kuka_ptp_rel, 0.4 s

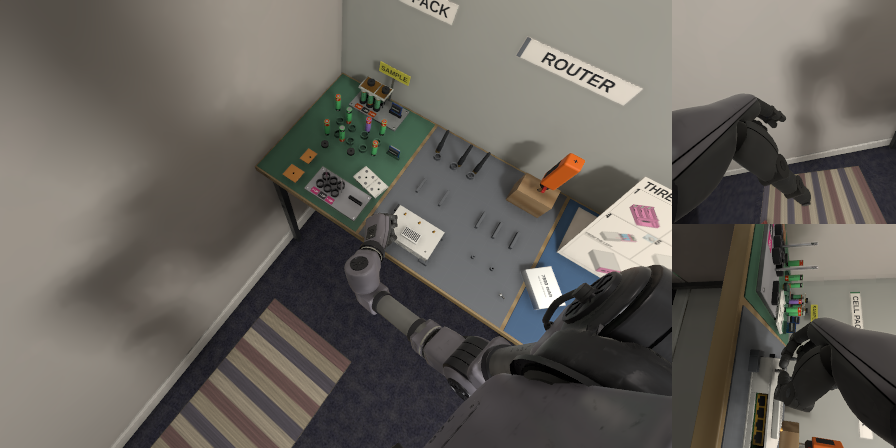R joints -9 -4 65 -85 -61 60, 342 -376 39, -23 -75 -62, 90 -41 16, 0, tips 15 35 108, 21 54 109, 5 43 71, -11 40 63, -27 38 57. L joints -63 8 141 -16 -35 49, 196 293 218, 22 -20 -96, -89 -45 -11, 96, tips 15 12 123, 26 -105 124, 5 -106 125, -16 -106 122, -40 -102 103. Torso joints 624. Base. Camera 202 -37 909, 27 -24 -93, -66 -75 0

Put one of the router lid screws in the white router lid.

R: PTP_REL {A1 0.27, A2 -0.05, A3 -0.57, A4 -0.21, A5 -0.02, A6 0.35}
R: GRIP(0.4)
L: PTP_REL {A1 0.01, A2 -0.06, A3 0.01, A4 0.04, A5 0.00, A6 -0.09}
